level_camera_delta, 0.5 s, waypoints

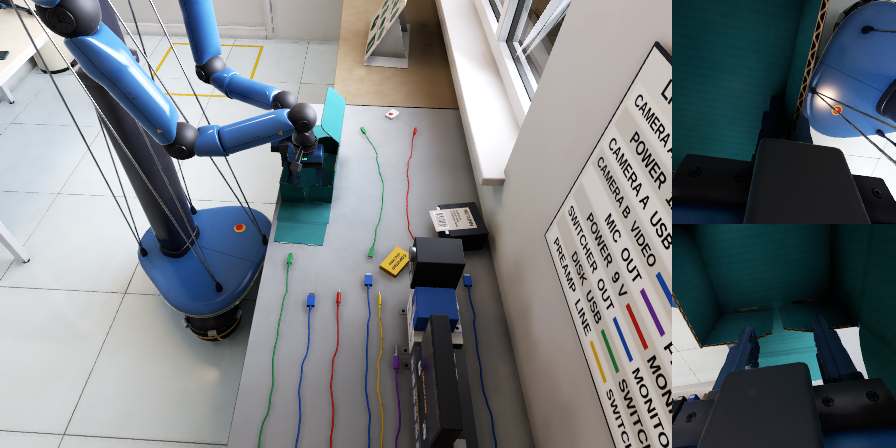R -74 891 943, 3 100 0, 100 -3 -5, 56. L -147 962 1071, -1 98 -21, -100 0 9, 7. Base. Camera 1720, 1 75 66, 100 -1 0

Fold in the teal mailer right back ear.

R500508499500500504499 L502504500501498500513
